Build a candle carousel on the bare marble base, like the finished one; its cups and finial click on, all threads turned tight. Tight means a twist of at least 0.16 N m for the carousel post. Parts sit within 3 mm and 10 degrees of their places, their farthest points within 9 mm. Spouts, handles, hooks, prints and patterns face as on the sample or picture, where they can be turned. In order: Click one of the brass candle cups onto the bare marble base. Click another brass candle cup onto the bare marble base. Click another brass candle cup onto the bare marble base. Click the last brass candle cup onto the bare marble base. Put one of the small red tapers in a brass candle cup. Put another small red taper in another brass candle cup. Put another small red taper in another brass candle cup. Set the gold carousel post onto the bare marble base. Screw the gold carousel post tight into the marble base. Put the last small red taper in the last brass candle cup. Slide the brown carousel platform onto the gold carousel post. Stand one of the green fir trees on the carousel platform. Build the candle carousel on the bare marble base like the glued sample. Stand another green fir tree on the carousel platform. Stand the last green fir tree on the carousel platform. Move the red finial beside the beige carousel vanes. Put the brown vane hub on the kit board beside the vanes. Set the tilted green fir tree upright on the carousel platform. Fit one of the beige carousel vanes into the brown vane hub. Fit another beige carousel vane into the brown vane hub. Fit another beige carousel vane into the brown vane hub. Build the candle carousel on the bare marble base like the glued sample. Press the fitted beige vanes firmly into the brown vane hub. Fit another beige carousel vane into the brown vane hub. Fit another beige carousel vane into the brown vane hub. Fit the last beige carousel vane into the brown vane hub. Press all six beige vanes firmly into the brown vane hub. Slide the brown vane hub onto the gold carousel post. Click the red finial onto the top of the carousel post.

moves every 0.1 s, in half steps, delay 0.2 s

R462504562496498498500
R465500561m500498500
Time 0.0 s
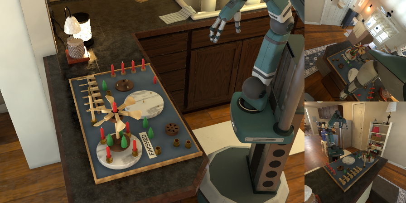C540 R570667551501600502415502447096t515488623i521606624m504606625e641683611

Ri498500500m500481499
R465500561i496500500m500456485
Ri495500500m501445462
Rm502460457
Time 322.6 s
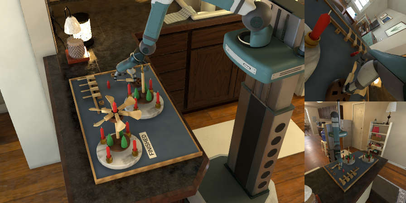C540 R465762609498598520400498499054t514500625i515594626m507545563e527628594

R498498499499500497500t499497500i500502500
R500500500
hold
R501496498500500496500t501500500i500502500m500499504
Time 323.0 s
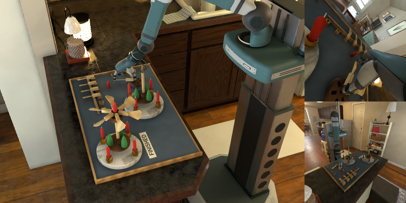C540 R465761609502598520400502499059t514497625i515596626m507545563e527627594

R501492494498498490500t501499500m500498507
R501486485496496485500m500498507
R503484477497496483500i500501500m500500506
R511488474496496489500t500499500m500500504
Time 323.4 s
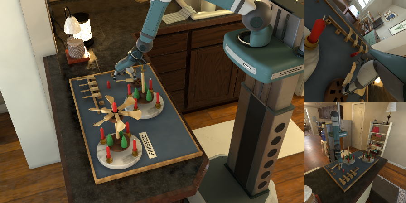C540 R465760608505598519400505498060t515496625i515598626m507544567e528627593

R521496479498498495500m500500503
R526500497
R522500518500504500500
R513500536500508500500
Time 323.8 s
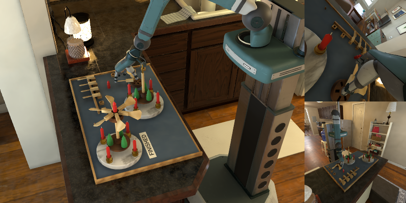C540 R467758603512598517401513495062t515494625i515599626m507543573e529623591

R504502545500510500500
R502502550500510500500
R504500551500510500500
R507498548500510500500
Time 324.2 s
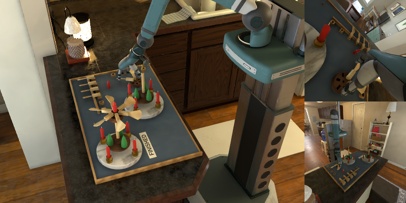C540 R471758609513598517401514500062t515494625i515599626m507543574e530623594

R512500542500508500500
R512500530500506500500
R507500517
R503500508
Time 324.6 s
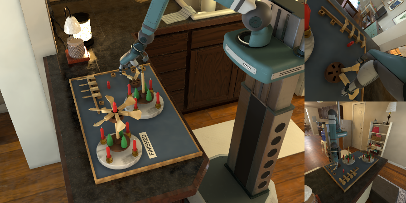C540 R472758619515598515401514507062t515494625i515599626m507543574e531623600

hold
R501500503500500500500
hold
R500500500
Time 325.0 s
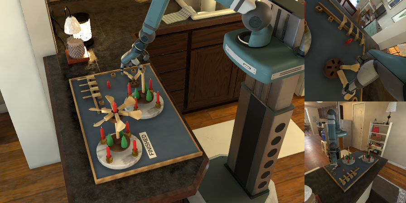C540 R473758621515598515401514508062t515494625i515599626m507543574e531623601

hold
R500496500
R500490500
R498482499
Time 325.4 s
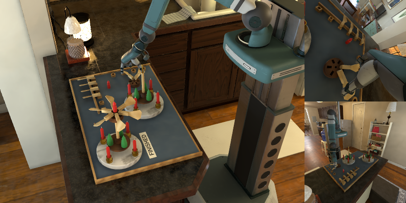C540 R473758621515598515401514508062t515494625i515599626m507543574e531623601

R494472495500498500500
R483470485500494500500
R468472470502490501500
R451476455503486504500
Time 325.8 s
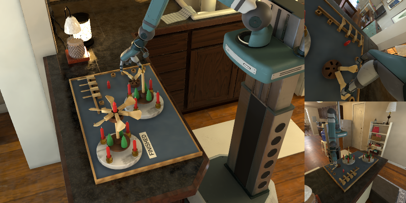C540 R472753621515598516401514507062t515494625i515599626m507543574e533621600

R437476442503482504500
R429478433504480504500
R422484427504478504500
R421494425504478504500
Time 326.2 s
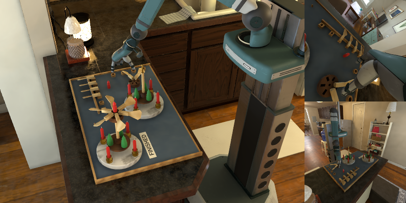C540 R461748611511598519401512496062t515494625i515599626m507543574e532619594

R421504427504480504500
R424516428504480506500
R426524429504482506500
R432528435502484505500
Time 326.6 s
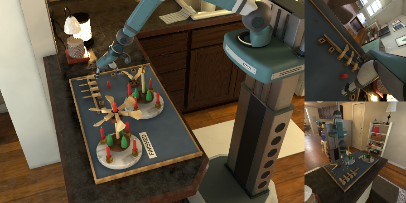C540 R444747596504597524402509481062t515494625i515599626m507543574e527625586

R441528444502486505500
R455526455502490505500
R470524471501494503500
R482520482501496503500
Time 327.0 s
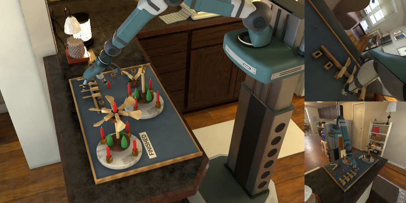C540 R430753583499597526405507470062t515494625i515599626m507543574e522638579

R493514492
R499508497
hold
R500500500
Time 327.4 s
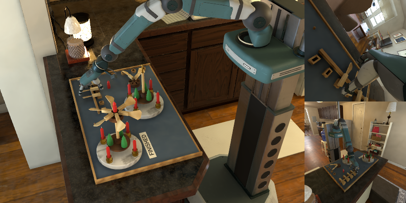C540 R426757580497596526405505468062t515494625i515599626m507543574e520644577

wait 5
R500506500
R500512500
R500522500
R499528502
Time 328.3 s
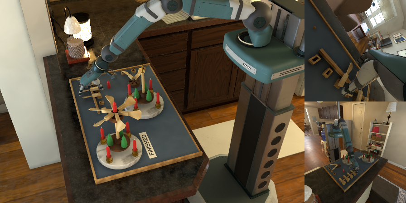C540 R426757580496596526405505468062t515494625i515599626m507543574e520645577

R499522502
R502514501
hold
R500502500
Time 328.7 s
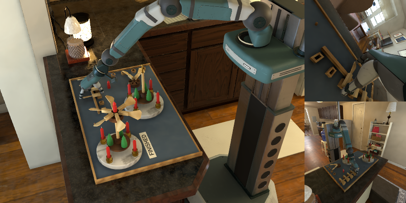C540 R426762580497596526405505468062t515494625i515599626m507543574e519649577

hold
Rt500504500i500495500
hold
hold
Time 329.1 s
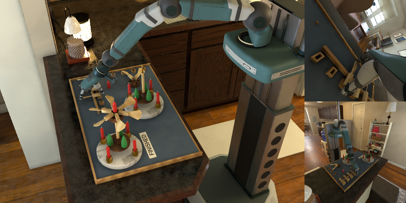C540 R426763580496596526405505468062t515494625i515599626m507543574e519650577

Rt500499500i500501500
Rt500505501i500494501m500500499
Rt501512502i501487502m500500497
Rt501516501i501483501
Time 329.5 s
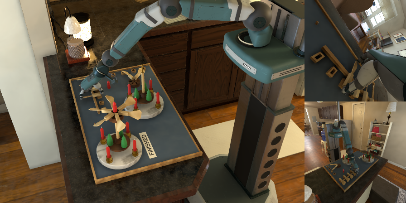C540 R426763580496596526405505468058t515497625i515596625m507543574e519650577

Rm500500497
Rt500515501m500500497
Rm500500497
Rm500500497
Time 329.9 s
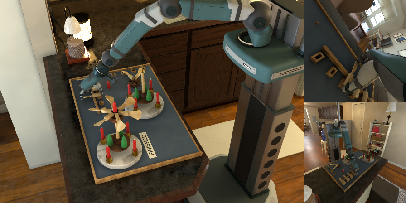C540 R426763580496596526405505468054t515499625i516593626m507543570e519650577

Rm500500497
R500496500
R502490501m500500497
R502480501
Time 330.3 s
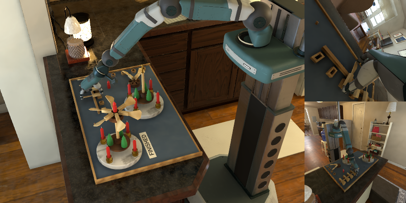C540 R426763580496596526405505468054t515499625i516593626m507543566e519650577

R503466504498502499500
R513458511t501515501i500485501m500501499
R526458520500504500500
R541462534498506499500
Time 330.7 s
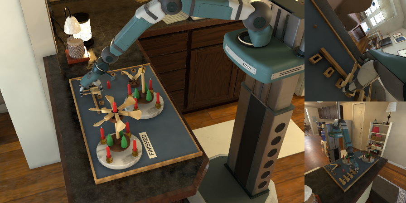C540 R427757581497597526405505469054t515499625i516593626m507543564e520646577

R557462547499510497500
R569468555498512499500
R577478561498514499500
R579494562498514499500
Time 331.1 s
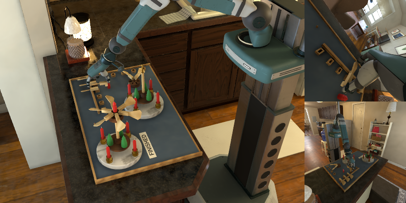C540 R437749588498597526404505474055t515499625i515593626m507544563e523633580

R577512561499514497500
R570522557499514497500
R558526549498512499500
R544526538500508500500
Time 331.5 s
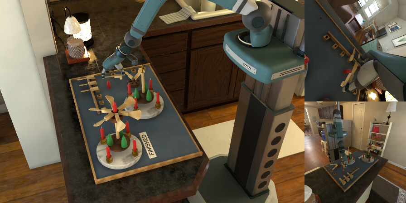C540 R454749600501597524401505484055t515499625i515593626m507544563e528623587

R528526525500506500500
R515522514
R507516508501502498500
R503510504
